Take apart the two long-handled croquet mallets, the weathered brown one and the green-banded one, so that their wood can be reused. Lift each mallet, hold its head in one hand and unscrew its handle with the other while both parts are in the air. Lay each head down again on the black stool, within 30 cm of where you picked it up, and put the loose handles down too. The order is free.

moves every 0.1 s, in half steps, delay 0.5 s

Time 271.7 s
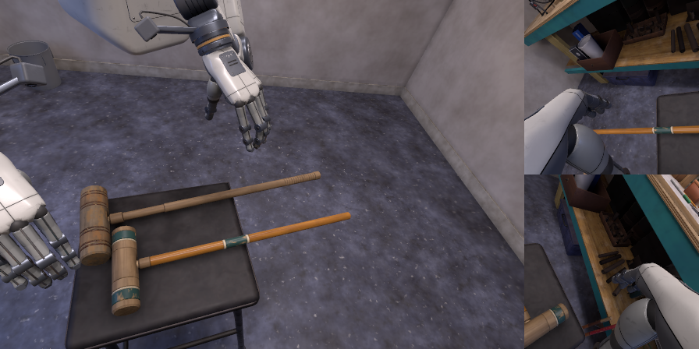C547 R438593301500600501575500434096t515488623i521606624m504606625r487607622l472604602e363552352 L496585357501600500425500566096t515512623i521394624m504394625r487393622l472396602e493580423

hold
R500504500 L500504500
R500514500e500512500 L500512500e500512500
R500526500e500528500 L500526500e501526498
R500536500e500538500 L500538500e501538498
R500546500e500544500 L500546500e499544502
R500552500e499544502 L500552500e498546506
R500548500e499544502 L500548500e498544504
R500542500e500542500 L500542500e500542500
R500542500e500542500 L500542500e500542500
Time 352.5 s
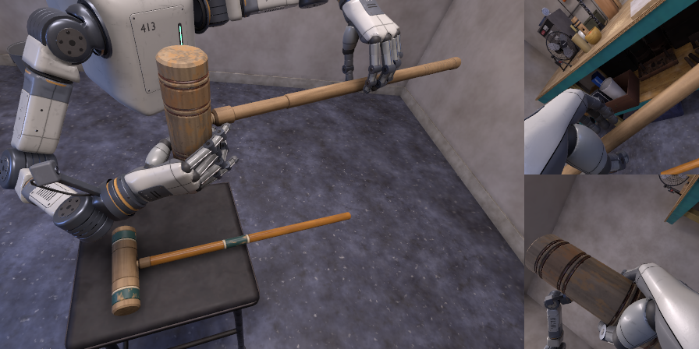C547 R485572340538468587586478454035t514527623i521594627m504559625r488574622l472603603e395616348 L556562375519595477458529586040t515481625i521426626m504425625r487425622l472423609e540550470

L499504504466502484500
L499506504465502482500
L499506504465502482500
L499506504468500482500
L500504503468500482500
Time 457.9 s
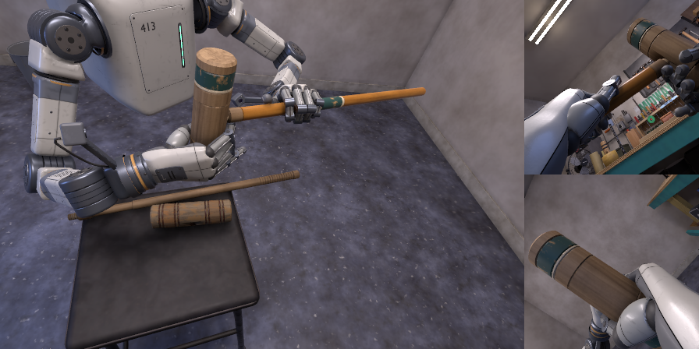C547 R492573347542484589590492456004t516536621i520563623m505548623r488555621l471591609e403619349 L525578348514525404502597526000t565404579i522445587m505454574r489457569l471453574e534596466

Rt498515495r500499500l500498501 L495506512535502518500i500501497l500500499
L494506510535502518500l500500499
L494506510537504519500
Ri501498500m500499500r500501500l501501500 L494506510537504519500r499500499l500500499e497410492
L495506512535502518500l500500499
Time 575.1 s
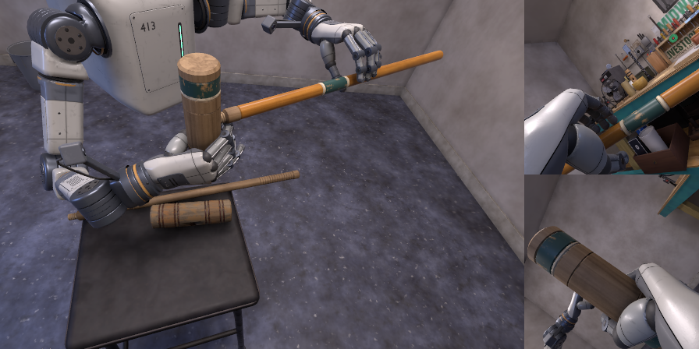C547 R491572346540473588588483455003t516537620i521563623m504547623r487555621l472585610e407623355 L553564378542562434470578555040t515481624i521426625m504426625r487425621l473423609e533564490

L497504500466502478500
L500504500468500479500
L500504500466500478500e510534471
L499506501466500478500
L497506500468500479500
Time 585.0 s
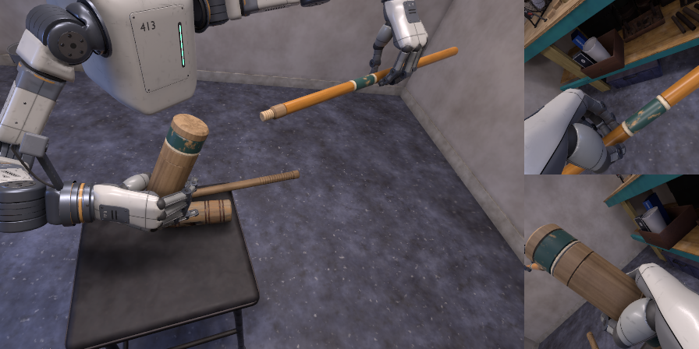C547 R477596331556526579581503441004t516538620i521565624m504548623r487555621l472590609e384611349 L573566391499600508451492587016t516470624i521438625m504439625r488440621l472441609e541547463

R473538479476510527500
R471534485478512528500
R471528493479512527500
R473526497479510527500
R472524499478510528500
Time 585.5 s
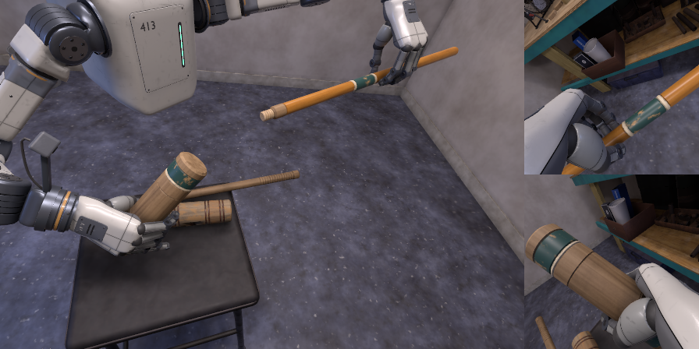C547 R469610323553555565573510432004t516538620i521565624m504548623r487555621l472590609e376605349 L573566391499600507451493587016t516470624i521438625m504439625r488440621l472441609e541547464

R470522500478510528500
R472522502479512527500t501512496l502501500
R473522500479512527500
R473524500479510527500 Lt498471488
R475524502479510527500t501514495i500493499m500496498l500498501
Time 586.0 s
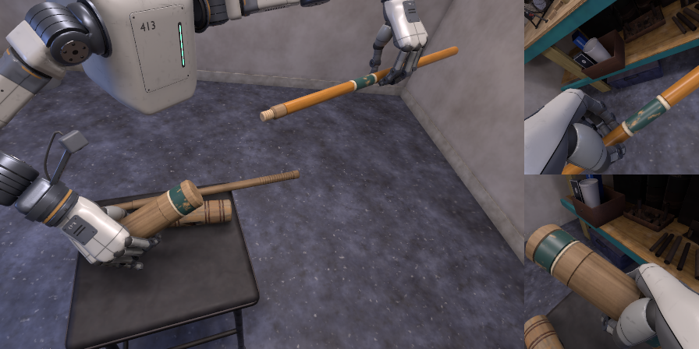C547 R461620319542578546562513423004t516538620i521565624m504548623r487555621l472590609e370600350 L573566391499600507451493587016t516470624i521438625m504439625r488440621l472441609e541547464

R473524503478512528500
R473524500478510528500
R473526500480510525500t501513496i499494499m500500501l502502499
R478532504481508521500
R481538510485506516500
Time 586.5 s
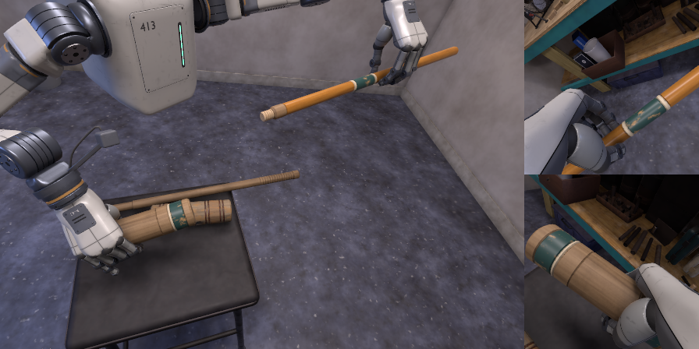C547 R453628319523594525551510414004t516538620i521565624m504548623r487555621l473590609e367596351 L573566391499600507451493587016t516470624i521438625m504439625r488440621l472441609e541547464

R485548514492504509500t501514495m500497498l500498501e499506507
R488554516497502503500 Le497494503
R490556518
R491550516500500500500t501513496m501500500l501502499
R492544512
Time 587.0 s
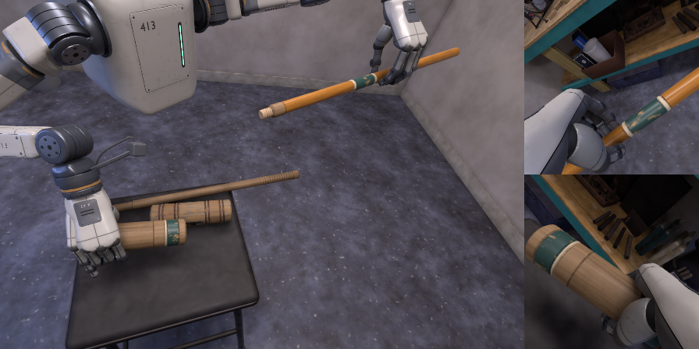C547 R445636318501600505540504409004t516537620i520564624m504548623r487555621l473590609e367594349 L573566391499600507451493587016t515470624i521438625m504439625r488440621l472441609e541547464

R493538507
R495528503
R497518503
R499508501500500500500
hold
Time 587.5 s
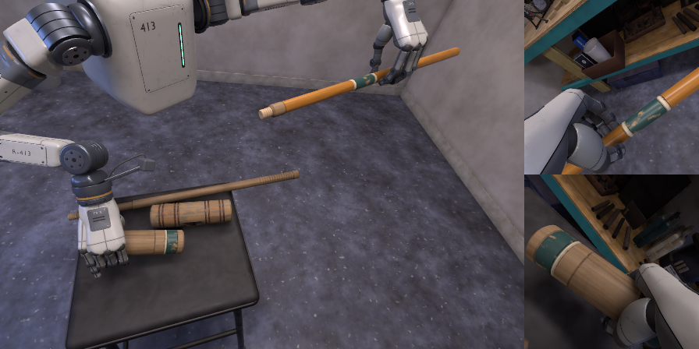C547 R441650322496600501538503408003t516537620i520564624m504546622r487555621l472589609e365598354 L573566391499600507451493587016t515470624i521438625m504439625r488440621l472441609e540546464

hold
hold
hold
hold
R500500500
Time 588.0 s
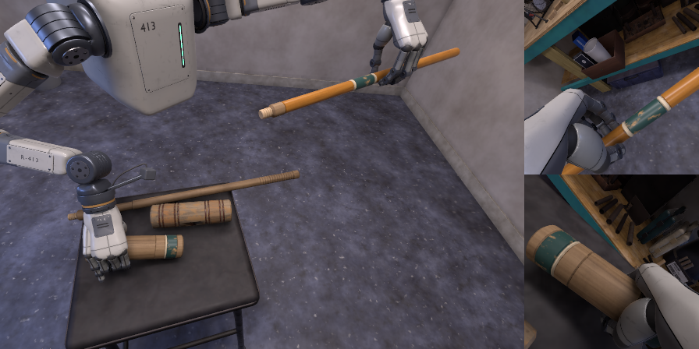C547 R440657324495600501538503408004t516537621i520564624m505547623r487555621l472589609e365600357 L573566391499600507451493587016t515470624i521438625m504439625r488440621l472441609e540546464

R500504500
R501508501
R501510501m499500500l500504499
R500510500
R500508500
R500508500
R500510500t501515494i500493498m501498498l501498501
R500510500
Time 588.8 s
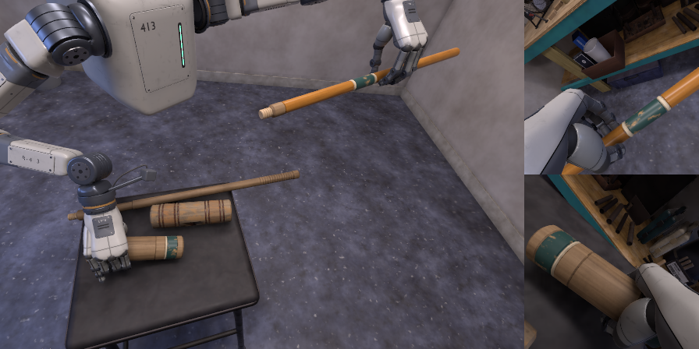C547 R440658324495600501538503408004t516537621i520564624m505547623r487555621l472589609e365600358 L573566391499600507451493587016t515470624i521438625m504439625r488440621l472441609e540546464

R499510501
R499496501t501512496i500496500m500501501l501502499
R497496503
Rt501513495i500495499m500498500l500499500
Rl500496501
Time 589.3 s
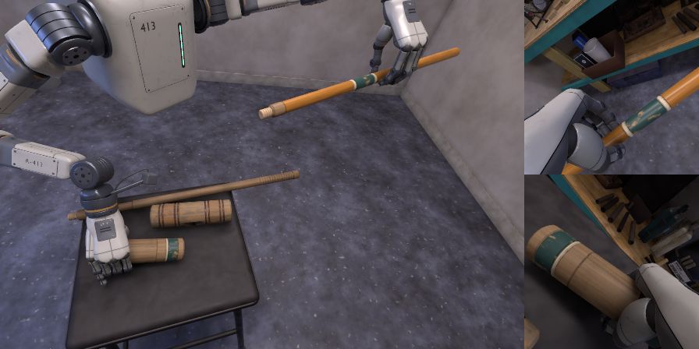C547 R440661323496600501538502408004t516537621i520564623m504548623r487555621l472591609e366602359 L573566391499600507451493587016t515470624i521438625m504439625r488440621l472441609e540546464

hold
hold
R500498500500500500500t500507498i500497500m500499500l501500500
R500496500t500500501i500501500m500501500l500502500
Rt500498500i500502500m500502500r500502500
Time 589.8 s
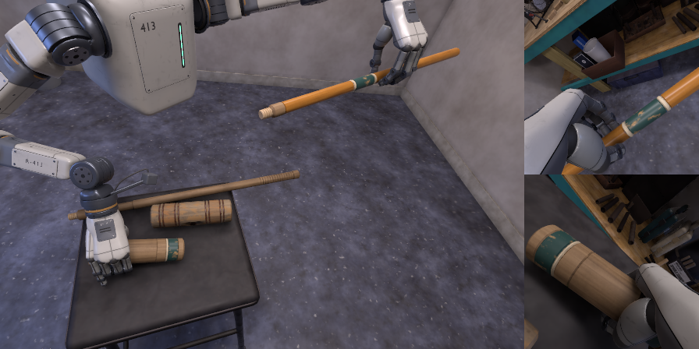C547 R440661324496600501538502408003t516538620i520564623m505548623r487555621l472590609e366602359 L573566391499600507451493587016t515470624i521438625m504439625r488440621l472441609e540546464

Rt500497500i500504500m500505500r500504500l500505499
Rt500489501i500512501m500518501r499518501l501505498
R500498500t499472503i500525502m500534503r498530501l499514494
Rt499464502i500530501m500532502r499527501l499513494
R500498500t500473500i500519500m499530499r500516500l500510495
Rt500490500m499515499r502508500l501503499
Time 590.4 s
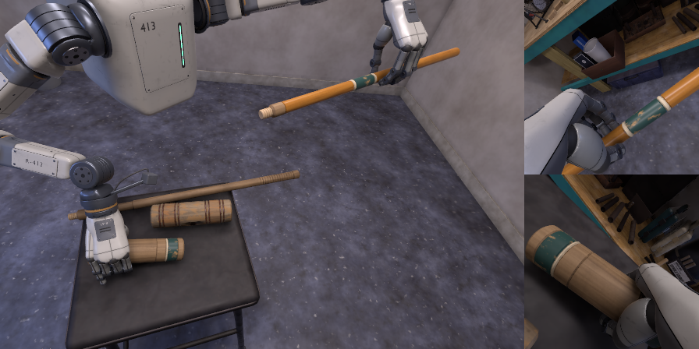C547 R440661324495600501538503408007t516534621i520565623m505548623r487555621l471589609e366602359 L573566391499600507451493587016t515470624i521438625m504439625r488440621l472441609e540546464

Rt500503500i500495500m499504500l501498501
R500498500t499506501i500494501m500497501l501495503
Rl501494503
Rl500493503
Rt500501500l500494503
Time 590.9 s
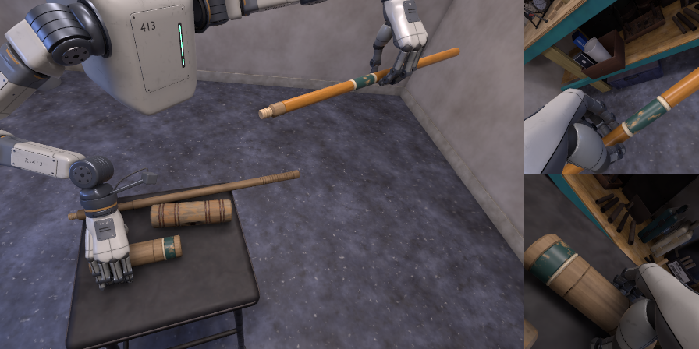C547 R440660324496600501538503408077t515500624i520596625m505586625r486586622l471603603e366602359 L573566391499600507451493587016t515470624i521438625m504439625r488440621l472441609e540546464

hold
hold
hold
R500498500
hold
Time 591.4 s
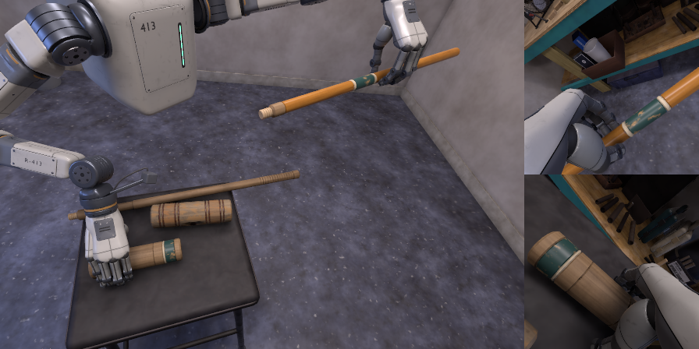C547 R440660324495600501538503408072t515503624i520591626m504590625r488590622l472596607e366601358 L573566391499600507451493587016t515470624i521438625m504439625r488440621l472441609e540546464

hold
hold
hold
R499490499501500501500
R497478497504500501500
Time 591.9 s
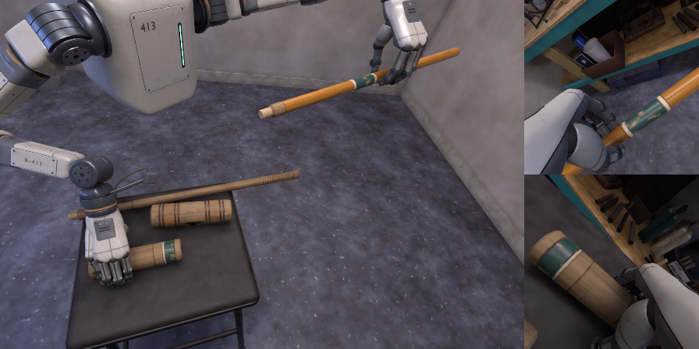C547 R440660324495600501538503408072t515504624i520590626m504590625r488590622l473591609e366601358 L573566391499600507451493587016t515470624i521438625m504439625r488440621l472441609e540546464

R494462495507500501500
R488448489510500504500 L499500499
R482440484513500503500 L493510493
R476436479513500503500 L484522485499502499500
R467434471510500504500 L469542475497504500500
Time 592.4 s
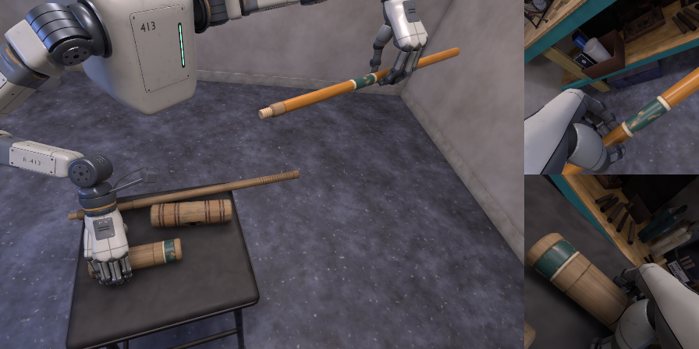C547 R440658323495600502538504408072t515504624i520590626m504590625r488590622l473591609e366601358 L573566391499600507451493587016t515470624i521438625m504439625r488440621l472441609e540546464

R458436463509500502500 L455560463496506502500
R448436454 L445572454494508500500
R440436447 L442576451496508499500
R437434441 L440580450494508500500
R436436440 L439580448494508500500e505520483
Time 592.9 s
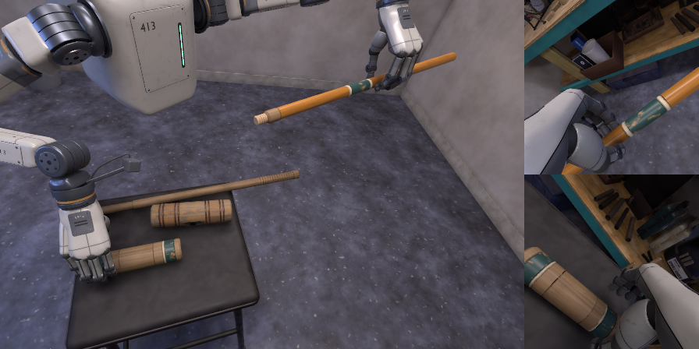C547 R435643319492599512538514409072t515504624i520590626m504590625r488590622l473591609e363592353 L570569389500600507452494587016t515470624i521438625m504439625r488440621l472441609e541547464

R437436441 L440578450494508500500e504520474
R439438443 L442576451494506500500
R443442447e503480481 L440580450494506500500
R450448453 L440578450494508500500
R466466469 L440570450494508500500
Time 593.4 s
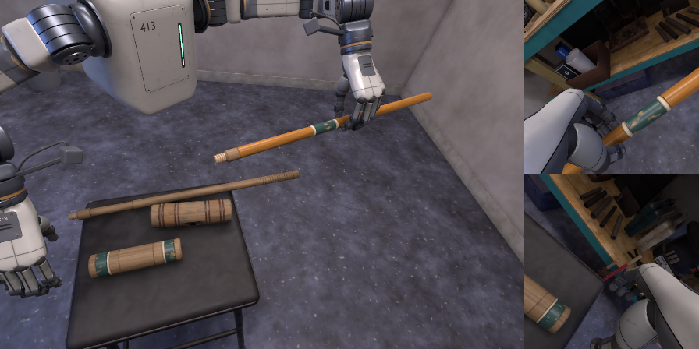C547 R420626306492599515538516409072t515504624i520590626m504590625r488590622l473591609e359590357 L555590376500600502458498591016t515470624i521438625m504439625r488440621l472441609e542555463

R479480481 L437562447496506499500
R491492492 L436550443496506499500
L434540439496506499500
L434536439497506500500
L434534439497504500500
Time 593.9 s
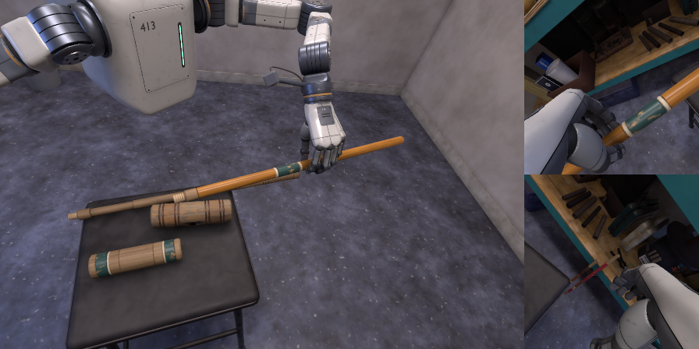C547 R405610292492599514538516409072t515504624i520590626m504590625r488590622l473591609e359587354 L539611362500600498465502594016t515470624i521438625m504439625r488440621l472441609e543562454

R500500500 L434532439494504500500e472520429
L433532437494504500500
L434532439496506499500t498472489m500509496
L433532437497506500500
L434532439497504500500
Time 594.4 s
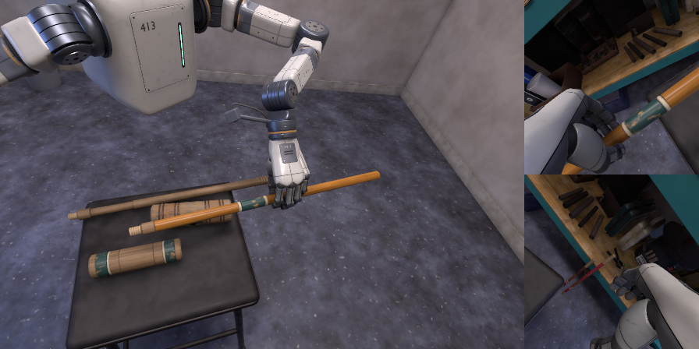C547 R404609290492599514538516409072t515504624i520590626m504590625r488590622l473591609e360586353 L522624345500600495470505595016t515470624i521438625m504439625r488439621l472441609e540571437

L437532441496504499500
L449536452496504499500
L461540463497504500500
L478544480497502500500e468540488
L491548492e476548503
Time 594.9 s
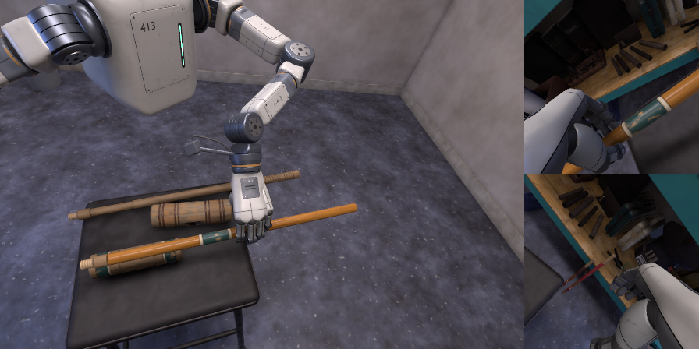C547 R404609290492599514538516409072t515504624i520590626m504590625r488590622l473591609e360586353 L503633328499600491474508596016t515470624i521438625m503439625r488439621l472441609e530577418

L499548499e479548508
L500544500
L500534500
L500522500
L500510500
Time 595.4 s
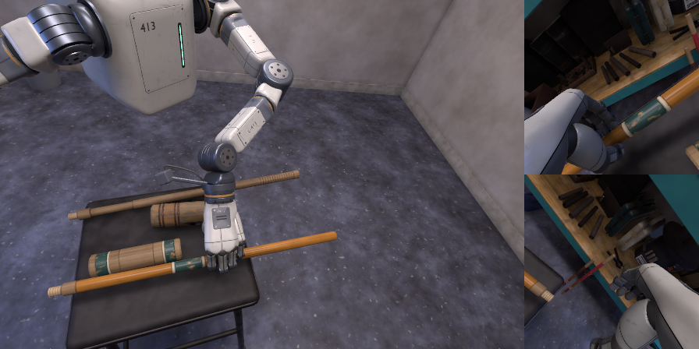C547 R404609290492599514538516409072t515504624i520590626m504590625r488590622l473591609e360586353 L492644318499599489477510597016t515470624i521438625m503439625r488439621l472441609e518586407

hold
hold
hold
L500500500
L500504500
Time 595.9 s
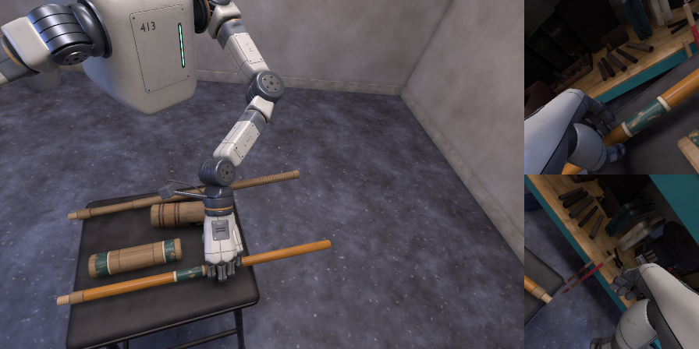C547 R404609290492599514538516409072t515504624i520590626m504590625r488590622l473591609e360586353 L492654318500599489477511597016t515470624i521438625m503439625r488439621l472441609e513594408

L500508500
L500510500
L500510500
L500510500
L500510500
L500510500
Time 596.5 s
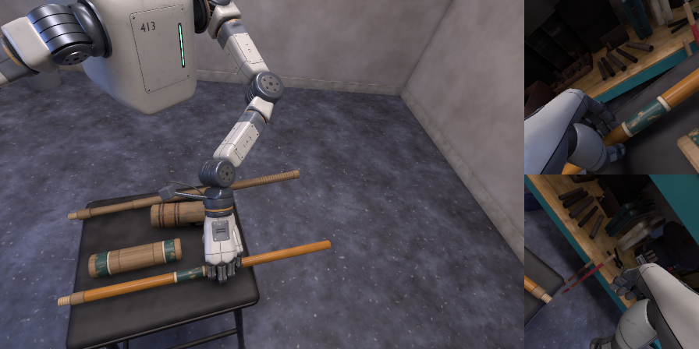C547 R404609290492599514538516409072t515504624i520590626m504590625r488590622l473591609e360586353 L492655318500599489477511597016t515470624i521438625m503439625r488439621l472441609e513595408

L500510500
L500510500
L499510499
L500510500
L500500500
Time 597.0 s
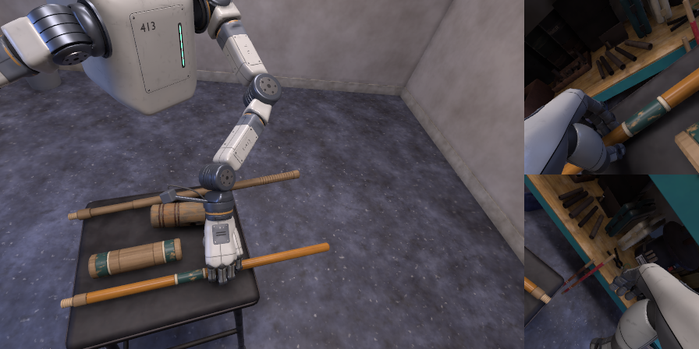C547 R404609290492599514538516409072t515504624i520590626m504590625r488590622l473591609e360586353 L493658318500599489477511597016t515470624i521438625m503439625r488439621l472441609e512596408

hold
L501500501
hold
hold
hold
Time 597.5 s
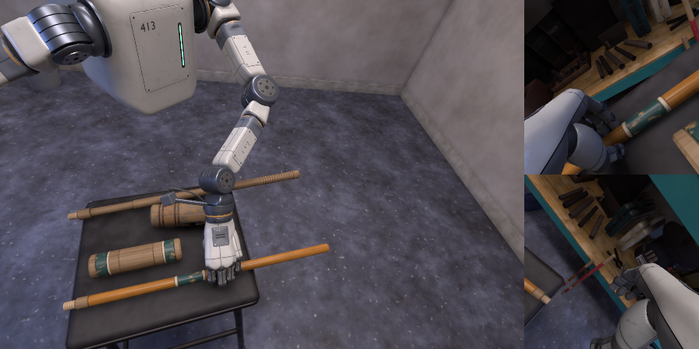C547 R404609290492599514538516409072t515504624i520590626m504590625r488590622l473591609e360586353 L492660318500599489478511597016t515470624i521438625m503439625r488439621l472441609e511597408

Lt499477492i500512496m501507497r500505498
Lt499491498i500504499m500503499r500502499
Lt500501500i500499500m500499500r500499500l500499500
Lt500503500i500497500m500497500r500497500l500497500
Lt500504500i500495500m500495500r500495500l500494500
Lt500515500i500485500m500485500r501489500l500485500
Lt500516499r501489500
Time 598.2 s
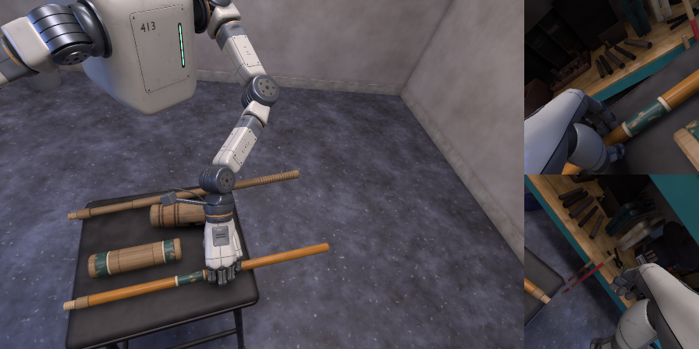C547 R404609290492599514538516409072t515504624i520590626m504590625r488590622l473591609e360586353 L493660318500599489477511597017t515470624i521438625m504439625r487440621l472441609e511597408

Lt500515499i500492500m501491500r500489500l501488500
Lt500510499l500492499
hold
Lt500502500l500498500
Lt499500501
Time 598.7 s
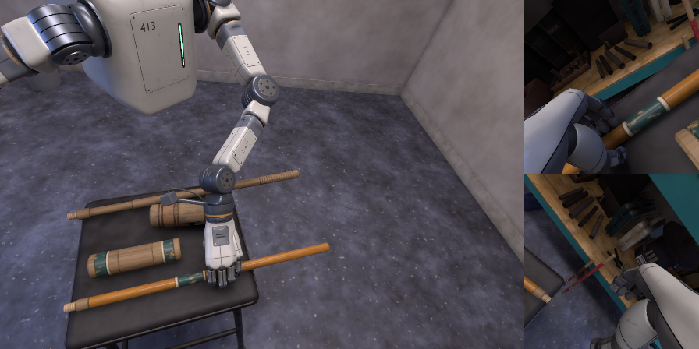C547 R404609290492599514538516409072t515504624i520590626m504590625r488590622l473591609e360586353 L493659318500599489477511597036t515478624i521427626m503428625r488431621l472430610e511597408

Lt499499501
Lt499497501
Lt499496501
L501502499
L501500499t499495500
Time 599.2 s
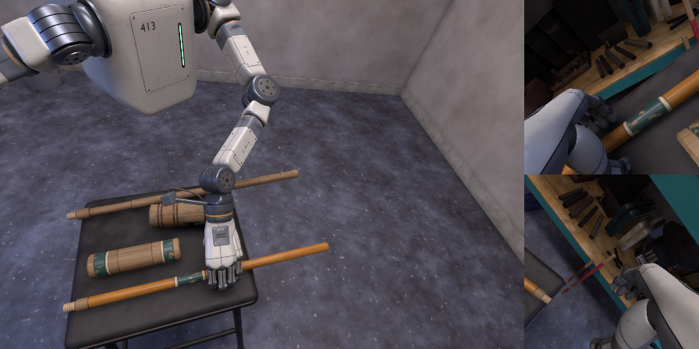C547 R404609290492599514538516409072t515504624i520590626m504590625r488590622l473591609e360586353 L493659318500599489477510597052t516490623i521423625m504423625r487423621l472420609e511597408

L501492499t499495500
L501480501t499495499
L502462504t500498500
L505450510
L514442523500498500500t500501500
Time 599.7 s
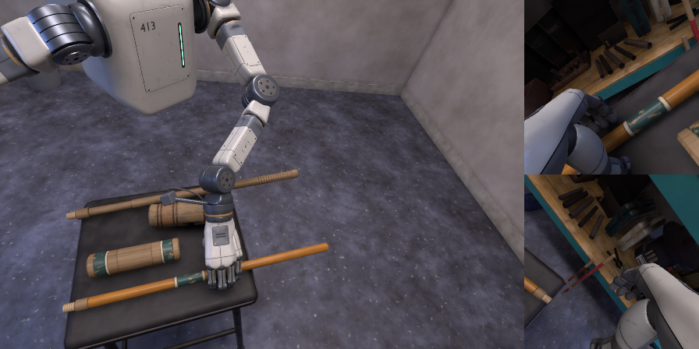C547 R404609290492599514538516409072t515504624i520590626m504590625r488590622l473591609e360586353 L492659318499599489477510597050t515488625i521423625m504423625r487423621l473420609e511597408

L522436538500494500500
L534436555500490500500e556472542
L542440567500488500500
L548444575501484499500
L550446576501482499500
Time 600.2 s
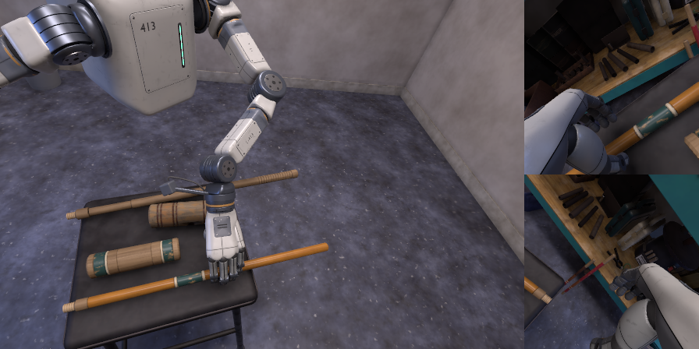C547 R404609290492599514538516409072t515504624i520590626m504590625r488590622l473591609e360586353 L493650319500599489477511597045t515483625i521423625m504423625r487423621l473420609e515594410

L553446576501484499500
L553446579501484499500e542468567
L550446576501482499500e537466567
L553444576501482499500e531466570
L550448574500484500500e522468568
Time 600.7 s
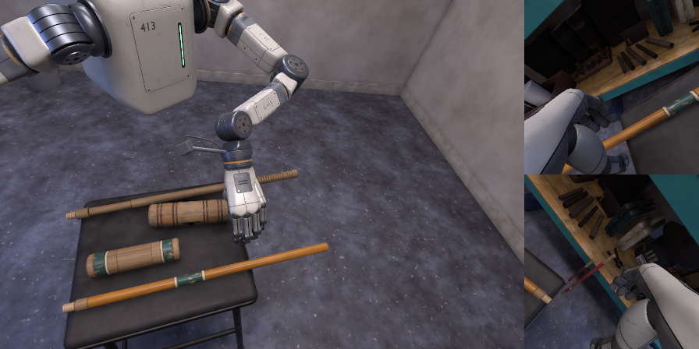C547 R404609290492599514538516409072t515504624i520590626m504590625r488590622l473591609e360586353 L504634336502599488466512593046t514484624i521423625m504423625r487423621l473420610e529588422

L545452567500484500500
L534464552501488499500
L523476534501492499500
L512488516
hold
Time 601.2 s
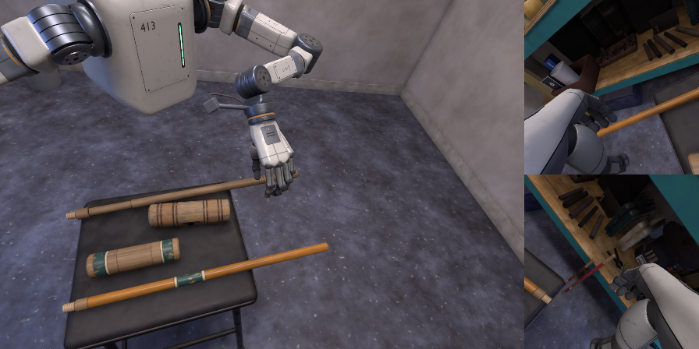C547 R404609290492599514538516409072t515504624i520590626m504590625r488590622l473591609e360586353 L518619357505599488452513587046t514484624i521423625m504423625r487423621l473420610e539581440

hold
hold
hold
hold
hold
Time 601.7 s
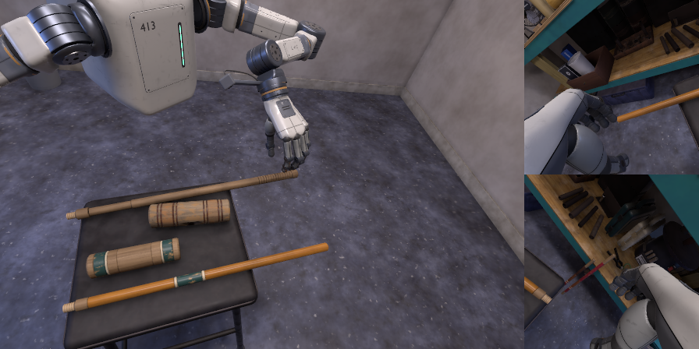C547 R404609290492599514538516409072t515504624i520590626m504590625r488590622l473591609e360586353 L525611367507599488445514583046t514484624i521423625m504423625r487423621l473420610e542576452

hold
hold
hold
hold
hold
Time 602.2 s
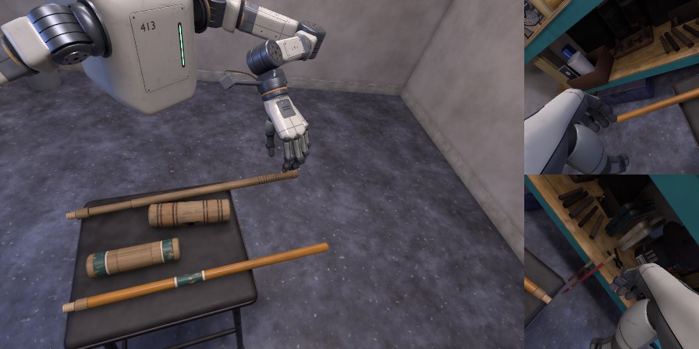C547 R404609290492599514538516409072t515504624i520590626m504590625r488590622l473591609e360586353 L525611367507599488445513583046t514484624i521423625m504423625r487423621l473420609e542576452

hold
hold
hold
hold
hold
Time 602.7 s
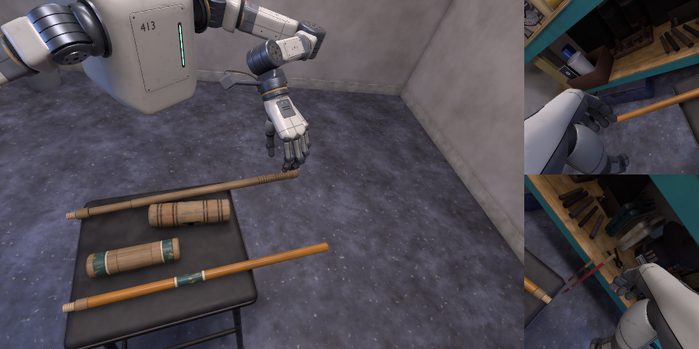C547 R404609290492599514538516409072t515504624i520590626m504590625r488590622l473591609e360586353 L525611367507599488445513583046t514484624i521423625m504423625r487423621l473420610e542576452

done
